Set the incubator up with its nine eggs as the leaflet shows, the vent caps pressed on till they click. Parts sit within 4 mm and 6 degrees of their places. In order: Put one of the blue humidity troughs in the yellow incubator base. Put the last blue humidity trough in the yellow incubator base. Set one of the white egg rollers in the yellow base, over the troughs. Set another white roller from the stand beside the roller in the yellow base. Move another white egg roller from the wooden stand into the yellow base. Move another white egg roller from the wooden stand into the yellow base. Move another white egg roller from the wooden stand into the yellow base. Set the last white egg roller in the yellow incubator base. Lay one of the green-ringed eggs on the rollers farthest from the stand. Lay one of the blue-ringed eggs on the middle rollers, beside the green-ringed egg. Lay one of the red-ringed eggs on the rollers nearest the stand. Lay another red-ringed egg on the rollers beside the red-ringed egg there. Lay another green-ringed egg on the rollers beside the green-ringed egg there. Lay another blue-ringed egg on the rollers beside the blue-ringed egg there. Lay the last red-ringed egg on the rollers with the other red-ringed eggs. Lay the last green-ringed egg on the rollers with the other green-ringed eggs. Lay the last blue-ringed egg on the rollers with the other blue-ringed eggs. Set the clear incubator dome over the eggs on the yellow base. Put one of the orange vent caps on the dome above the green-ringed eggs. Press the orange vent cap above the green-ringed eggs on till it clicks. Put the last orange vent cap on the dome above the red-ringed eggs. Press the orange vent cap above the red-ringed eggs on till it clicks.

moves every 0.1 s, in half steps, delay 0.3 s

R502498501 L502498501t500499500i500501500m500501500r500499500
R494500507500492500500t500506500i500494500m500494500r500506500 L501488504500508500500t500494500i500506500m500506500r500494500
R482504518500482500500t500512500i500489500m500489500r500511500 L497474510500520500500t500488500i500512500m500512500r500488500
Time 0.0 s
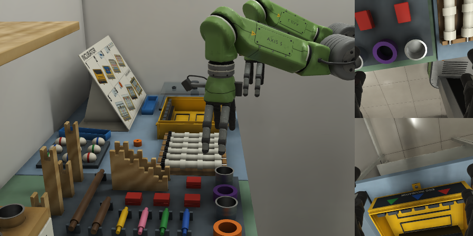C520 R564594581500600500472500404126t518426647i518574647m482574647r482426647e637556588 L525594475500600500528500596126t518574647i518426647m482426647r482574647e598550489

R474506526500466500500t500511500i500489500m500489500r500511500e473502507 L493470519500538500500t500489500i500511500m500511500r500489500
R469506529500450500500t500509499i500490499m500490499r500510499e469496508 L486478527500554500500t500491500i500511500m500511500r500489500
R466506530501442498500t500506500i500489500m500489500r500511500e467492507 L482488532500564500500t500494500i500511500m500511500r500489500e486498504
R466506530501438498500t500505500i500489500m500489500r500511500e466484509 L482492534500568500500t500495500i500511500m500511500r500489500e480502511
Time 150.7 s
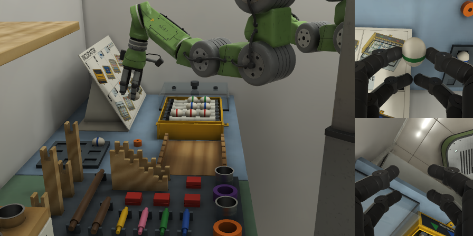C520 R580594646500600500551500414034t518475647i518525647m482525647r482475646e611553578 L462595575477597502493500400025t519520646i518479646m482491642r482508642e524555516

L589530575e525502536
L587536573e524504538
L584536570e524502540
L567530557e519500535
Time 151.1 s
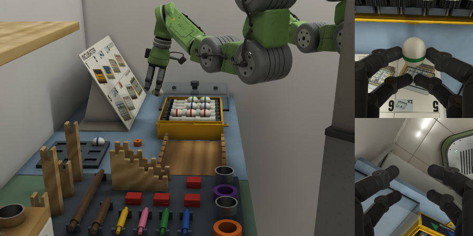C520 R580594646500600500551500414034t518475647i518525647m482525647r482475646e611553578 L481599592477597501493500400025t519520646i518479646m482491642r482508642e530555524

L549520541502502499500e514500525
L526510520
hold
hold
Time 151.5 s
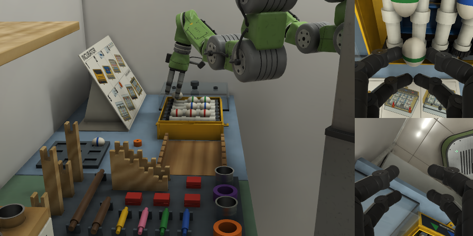C520 R581594646500600500551500414034t518475647i518525647m482525647r482475646e611554578 L497606606477597501493499400025t519520646i518479646m482491642r482508642e535555531

hold
hold
hold
L499498496
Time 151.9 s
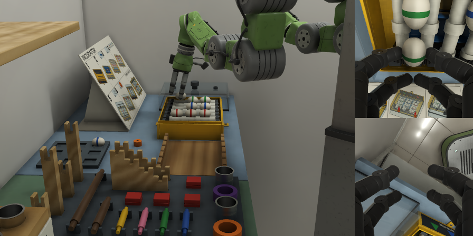C520 R580594646500600500551500414034t518475647i518525647m482525647r482475646e611554578 L499607607478597502492500400025t519520646i518479646m482491642r482508642e536555533

L499496496
L499496496
hold
hold
hold
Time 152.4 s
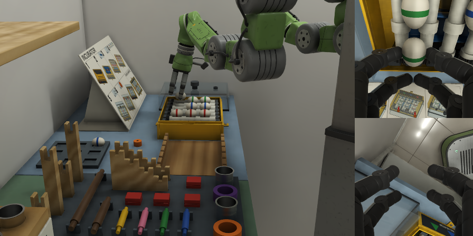C520 R581594646500600500551500414034t518475647i518525647m482525647r482475646e611554578 L499607607478597502492500400025t519520646i518479646m482491642r482508642e536555533

L499508498
L499516498
L499522498
L499520498
L501512498
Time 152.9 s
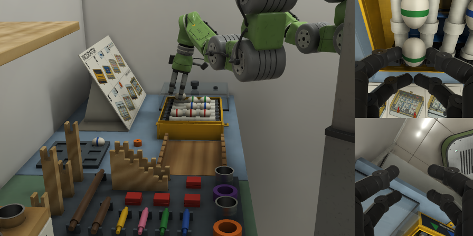C520 R581594646500600500551500414034t518475647i518525647m482525647r482475646e611554578 L498608607478598502492500400025t519520646i518479646m482491642r482508642e536555532

hold
L501502496
hold
hold
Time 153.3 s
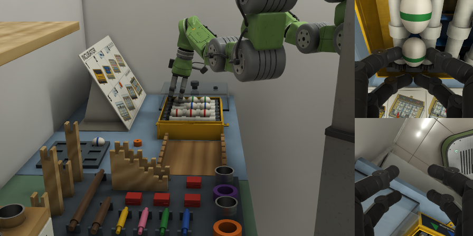C520 R580594646500600500551500414034t518475647i518525647m482525647r482475646e611554578 L498611607478597502492500400025t519520646i518479646m482491642r482508642e536557532

Lt500494498i500510497r500501500
Lt500498499i500503499r500501500
Lt500501500i500499500m500499500
Lt500501500m500498500r500501500
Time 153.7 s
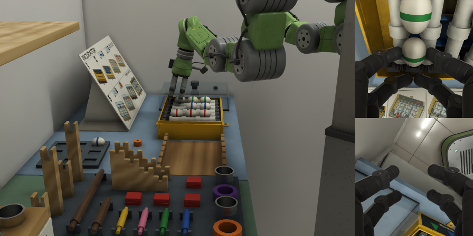C520 R580594646500600500551500414034t518475647i518525647m482525647r482475646e611554578 L498611607478598502492501400025t519520646i518479646m482491642r482508642e536557532

Lt500501500i500498500m500497500r500502500
Lt500502499i500497500m500497500r500503500
Lt500504500i500495501m500496501r500504501
Lt500503500i500495501
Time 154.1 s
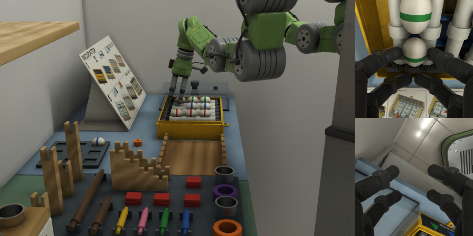C520 R580594646500600500551500414034t518475647i518525647m482525647r482475646e611554578 L498611607478598502492501400028t519522646i518479646m482490642r482509642e536557532

Lt500500501m500498500r500502500
Lt500499500m500496501r500504501
L501496498i500501500m500493502r500509502
L501482498m500491503r500510503
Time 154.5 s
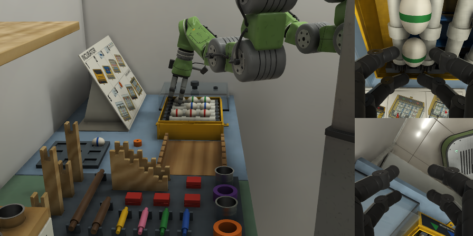C520 R580594646500600500551500414034t518475647i518525647m482525647r482475646e611554578 L498611607478598502492500400036t519526646i518474647m482486643r482513643e536557532

L496468493t500501500m500493502r500508502
L473460469m500495502r500505502
L448462443m500497501r500503501
L429478421500498500500
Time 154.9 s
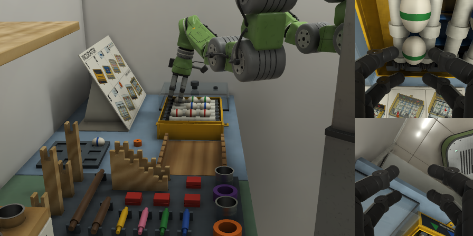C520 R580594646500600500551500414034t518475647i518525647m482525647r482475646e611554578 L498609607478597502492500400035t519525646i518474647m482479645r482521645e536557532

L418498410
L414510407m500499500
L414512409
L416512409498498501500
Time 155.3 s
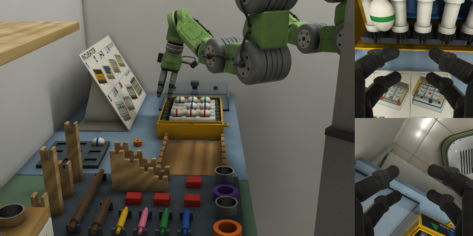C520 R581594646500600500551500414034t518475647i518525647m482525647r482475646e611554578 L487603595478598502492501400035t519525646i518474647m482475646r482525647e533556526

Re499498502 L416512409e476522466
L416512407500498500500
L414512407500498500500
L414512407
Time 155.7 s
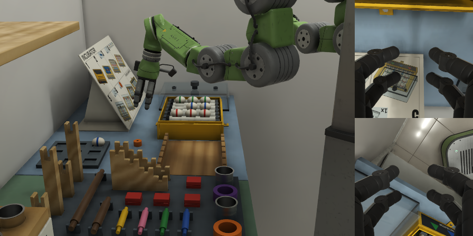C520 R580594646500600500551500414034t518475647i518525647m482525647r482475646e611554578 L468606576478598502493500400035t519525646i518474647m482475646r482525647e529560516

L416512409499498502500
L418516410
L422520415499498502500
L442528435
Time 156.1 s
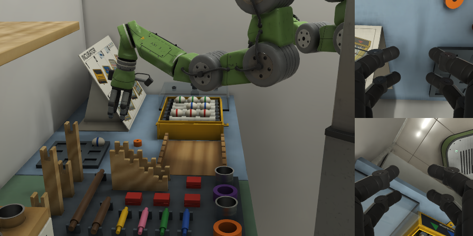C520 R580594645500600500551500414034t518475647i518525647m482525647r482475646e611554578 L450609558479598502494501400035t519525646i518474647m482475646r482525647e523563510

L463532460
L485522481
hold
hold
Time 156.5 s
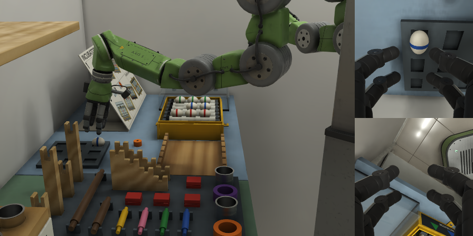C520 R580594645500600500551500414034t518475647i518525647m482525647r482475646e611554578 L435614542479598502495501400035t519525646i518474647m482475646r482525647e516564505

hold
hold
hold
L502500501
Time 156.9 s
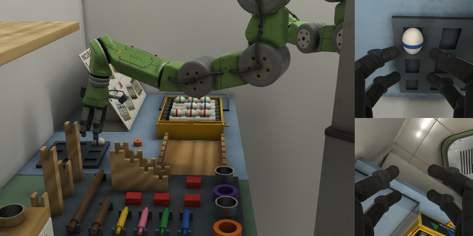C520 R580594645500600500551500414034t518475647i518525647m482525647r482475646e611554578 L434616541478598501495500400035t519525646i518474647m482475646r482525647e516565505

hold
L504498501
hold
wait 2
L498514499
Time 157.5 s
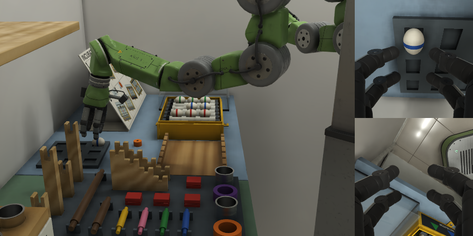C520 R580594645500600500551500414034t518475647i518525647m482525647r482475646e611554578 L434616541478598501495500400035t519525646i518474647m482475646r482525647e516565505

L498530499
L499534498
L501526498
L502514499
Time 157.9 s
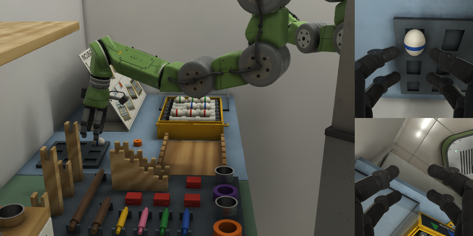C520 R580594645500600500551500414034t518475647i518525647m482525647r482475646e611554578 L434618542478598501495500400035t519525646i518474647m482475646r482525647e516565505

hold
hold
Lt500498500i500503500m500502500r500497500
Lt500496500i500506500m500505500r500495500
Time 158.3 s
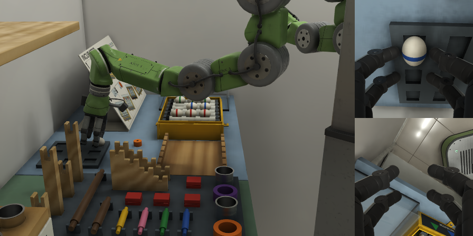C520 R580594645500600500551500414034t518475647i518525647m482525647r482475646e611554578 L434623541478598501495500400035t519525646i518474647m482475646r482525647e516567505

Lt500496500
Lt500496500i500505500m500505500r500496500
Lt500499500i500503499m500502500
Lt500496499i500508497m500506498r500494498
Lt500492497i500513495m500510496r500490496
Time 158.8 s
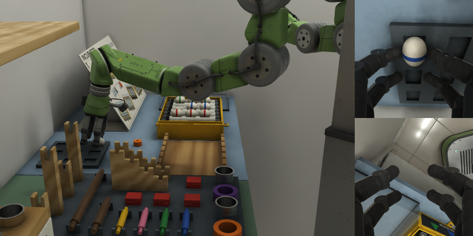C520 R580594645500600500551500414034t518475647i518525647m482525647r482475646e611554578 L434623541478598501495500400028t519522646i518478647m482478646r482521647e516567505

Lt500491497i500513495m500510496r500489496
L501496498t500489497i500514496m500508497r500491497
L502476499t500490497r500495499
L507452504m500502500
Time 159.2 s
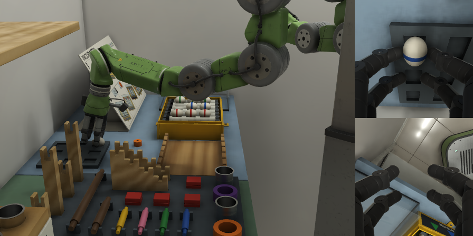C520 R580594645500600500551500414034t518475647i518525647m482525647r482475646e611554578 L434623541478598501495500400026t519522646i518480646m482485645r482515645e516567505

L527430520
L552422538
L577440557t500492497i500512496m500499500r500502500
L594466571m500498501r500502501
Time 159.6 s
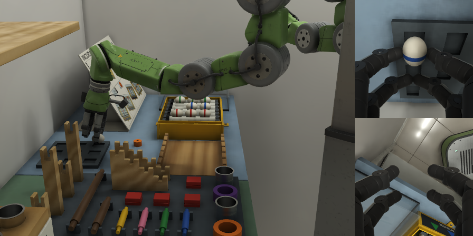C520 R580594645500600500551500414034t518475647i518525647m482525647r482475646e611554578 L434618542478598501495500400025t519521646i518480647m482492642r482507642e516566505

L603484577501502498500t500493498i500511497r500503501
L603488577t500492498r500501501
L603490577501502498500i500512496e537498517
L603490577500502500500e532496520
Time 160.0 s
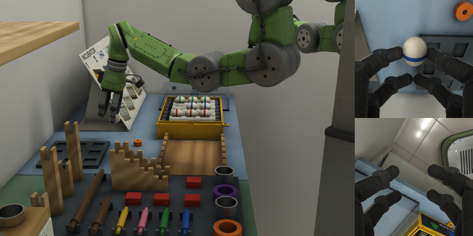C520 R580594645500600500551500414034t518475647i518525647m482525647r482475646e611554578 L448606553477597501495500400025t519521646i518480647m482491643r482508643e523562507

L603490577i500511497e529494523
L603490575501502498500t500493497i500509497m500498500r500502500
L603494575501502498500t500494498m500497501
L598498572501502498500i500508498r500503501
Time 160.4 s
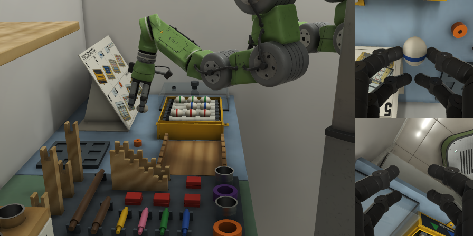C520 R580594645500600500551500414034t518475647i518525647m482525647r482475646e611554578 L470604569477597502494500400025t519521647i518480647m482490643r482509644e532562510

L576514555501502498500t500493498i500511497m500501500r500499500
L548524535t500491497i500513496m500504499r500497499
L523520515r500496498
L505506504m500502499r500498499
